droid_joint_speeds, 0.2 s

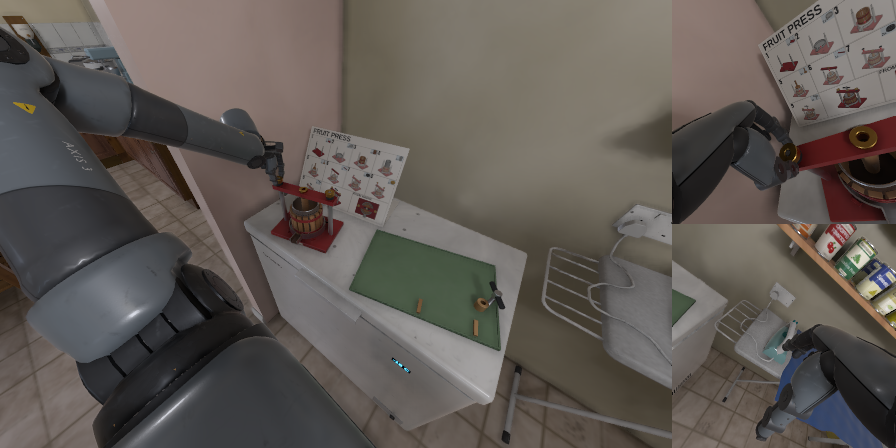R joints 6 75 32 125 79 -97 28, 467 -413 364, 0 0 -100, 100 0 0, 96, tips 17 -13 122, 29 106 123, 6 107 125, -18 107 121. L joints 16 131 -49 111 87 -24 56, 458 623 200, 1 -1 -100, -82 -57 0, 11, tips 18 -27 123, 25 -65 126, 6 -45 63, -13 -42 57. Torso joints 684. Base. Head 42 43. Camera 113 56 593, 54 48 -69, 67 -75 0

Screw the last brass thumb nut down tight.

[0.00, 0.00, 0.00, 0.00, 0.00, 0.00, 0.00, 0.00, 0.000, 0.000, 0.000, 0.000, 0.000, 0.000, 0.000, 0.000, 0.000, 0.000, 0.000, 0.000, 0.00, -0.01, 0.00, 0.00, 0.00, 0.00, 0.00, 1.00, -0.016, 0.103, 0.061, 0.005, -0.114, 0.081, 0.000, 0.000, 0.000, -0.001, -0.009, -0.001, 0.000, 0.000, 0.000, 0.00, 0.00, 0.00]
